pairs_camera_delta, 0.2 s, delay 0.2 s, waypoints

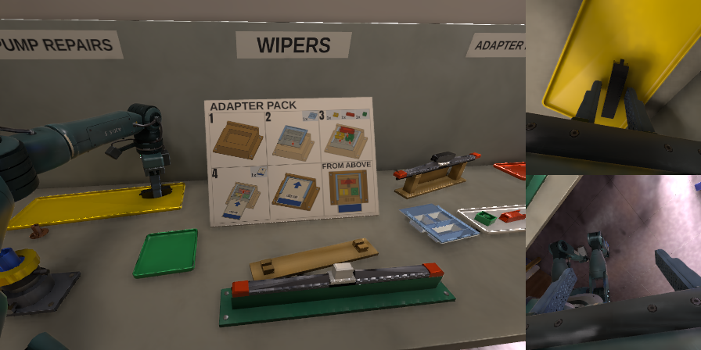R 382 100 77, 0 87 49, 91 20 -36, 110. L -308 42 663, -8 89 45, -50 -43 76, 33. Base. Head 24 29. Camera 385, 0 -87 -49

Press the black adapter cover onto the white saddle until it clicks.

R: position x=+0 y=+0 z=+0 | L: position x=+0 y=+0 z=+0 rotation rx=+0.2 ry=-0.4 rz=-0.3 | base forward=+0 left=+0 turn_left=+0.0
